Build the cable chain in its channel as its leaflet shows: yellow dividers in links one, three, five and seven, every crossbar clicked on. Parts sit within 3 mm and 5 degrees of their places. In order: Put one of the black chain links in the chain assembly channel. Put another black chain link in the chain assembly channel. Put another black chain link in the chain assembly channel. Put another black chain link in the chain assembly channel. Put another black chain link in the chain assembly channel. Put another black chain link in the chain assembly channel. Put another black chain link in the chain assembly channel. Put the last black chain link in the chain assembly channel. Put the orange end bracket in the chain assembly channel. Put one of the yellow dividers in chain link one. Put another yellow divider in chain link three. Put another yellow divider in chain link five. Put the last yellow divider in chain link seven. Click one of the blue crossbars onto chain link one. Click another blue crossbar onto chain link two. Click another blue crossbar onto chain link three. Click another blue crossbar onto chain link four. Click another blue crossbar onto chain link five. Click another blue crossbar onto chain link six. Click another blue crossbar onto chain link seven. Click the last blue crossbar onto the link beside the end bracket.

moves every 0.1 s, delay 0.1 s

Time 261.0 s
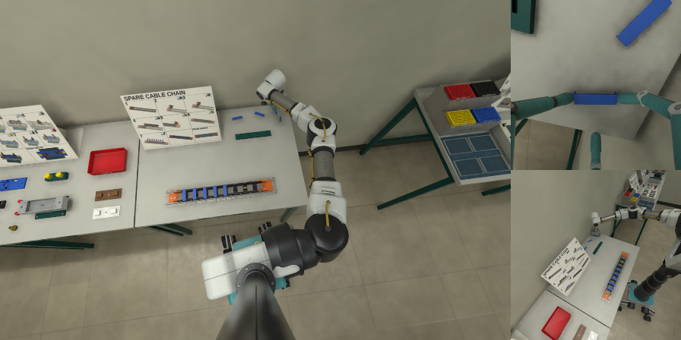C569 R536771439519598508510489599066t500459699i534520699m467519699e558677350

Rt500515497i482489496m517490496
Rt500513498i485487496
Rt500516498i484483496m508495498
Ri486481496
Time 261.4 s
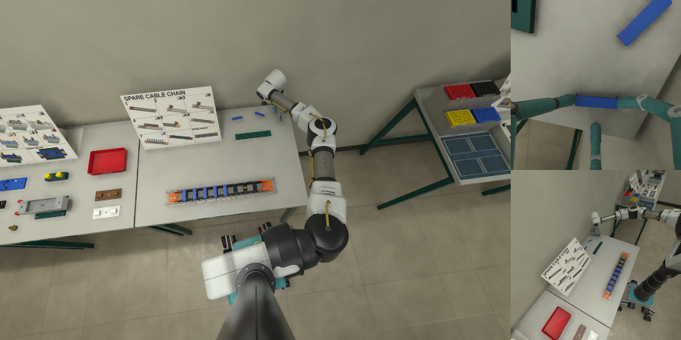C569 R536771439519598508510489599049t500463698i529523699m484509695e558677350

Ri487480496
hold
R499496498
R499486498
R498474496i487479496
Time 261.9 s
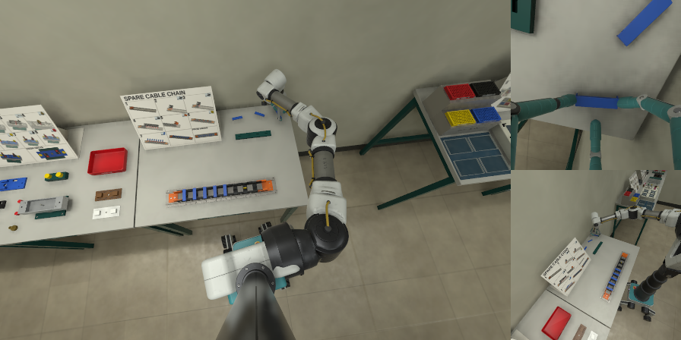C569 R536771438519598508510489599047t500464699i529523699m486507695e558677350

R493459486500501501500e523479500
R486452471500502501500
R477459452499504500500
R469472436499505500500i487478495
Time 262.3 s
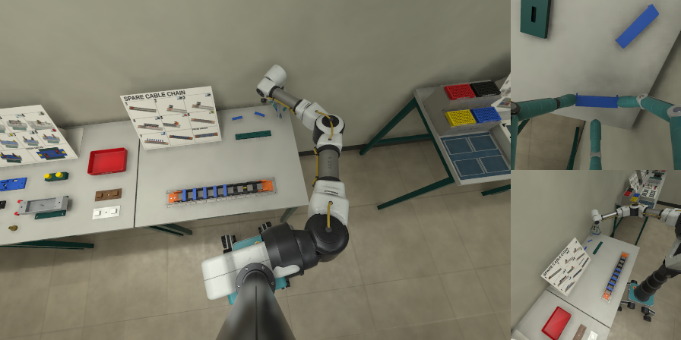C569 R533759434519598509512489599047t500464699i530522699m486507695e569670349

R463485427499505500500
R460493422499505500500e524499492
R459497421499505500500
R459498420499505500500
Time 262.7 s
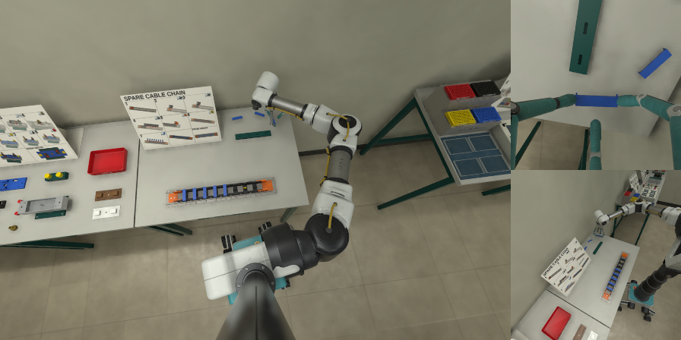C569 R522754412519598508517489598047t500463699i531521699m486507695e578669346

R459499420499505500500
R460499420499505500500
R460499420499505501500e496507500
R460499421499505501500
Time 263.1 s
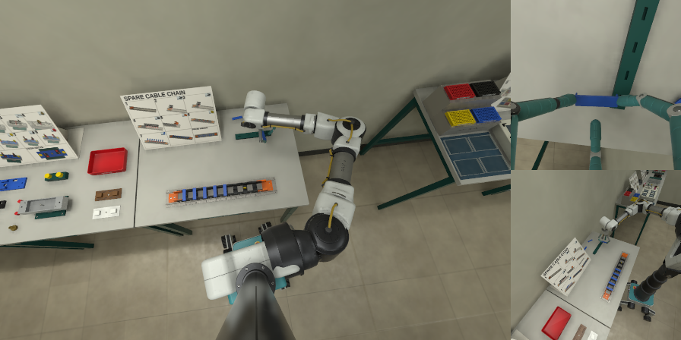C569 R510754388520598507522489597047t500463699i531521699m486507695e578672346

R460499421499505500500
R460499421499505500500
R459499421499505500500i487478495
R460499421499505500500e468512507
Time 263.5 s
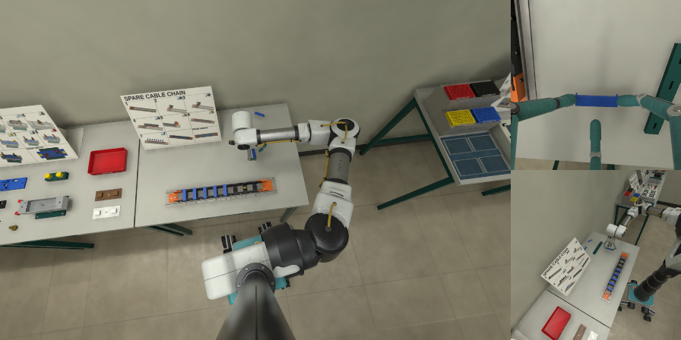C569 R498754364520598506527489596047t500463699i531521699m486507695e572676347

R460499421499505500500e463514507
R460500423499505500500e458508508
R464504429499505500500e457502508
R469509438499504500500e460504505
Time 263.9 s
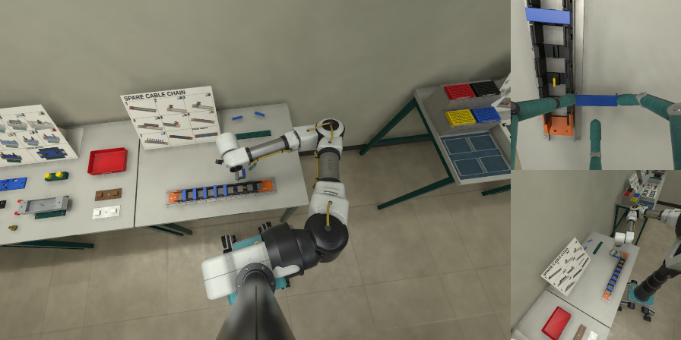C569 R485754339520598504532489594048t500463699i532521699m486507695e559678350

R478516456499503500500e472509501
R487521473e485514498
R494517487
hold
